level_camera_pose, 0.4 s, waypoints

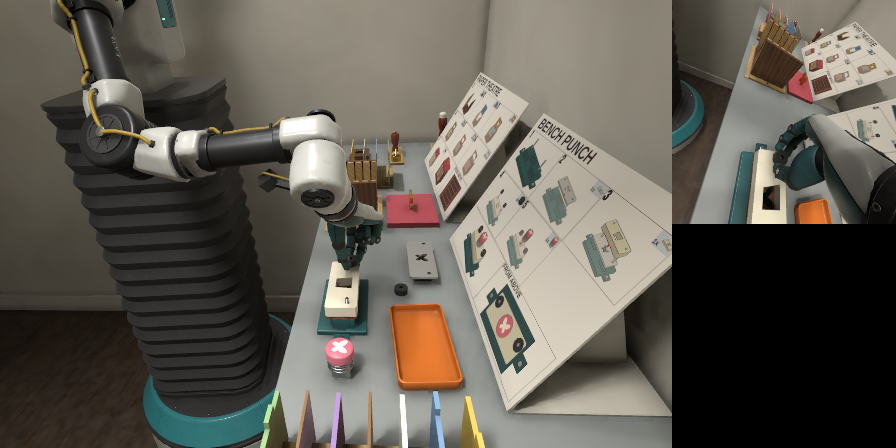R -1 392 606, 0 100 0, 47 0 88, 16, tips 14 32 124, 24 63 125, 6 62 125, -10 42 56, -22 42 51. Base. Camera 460, -3 47 88, 100 7 0
R500598401500600500547500588016t500500500i500500500m500500500r500500500l500500500 B500500500

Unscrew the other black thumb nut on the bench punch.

R500598402500600500556500583025t500496500i500504500m500505500
